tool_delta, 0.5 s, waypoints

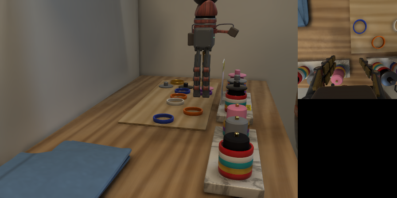R 161 223 900, 1 100 -1, 27 1 96, 84. Base. Camera 372, 0 27 96, 100 1 0

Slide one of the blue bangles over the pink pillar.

R641573590499501500500 B500500500
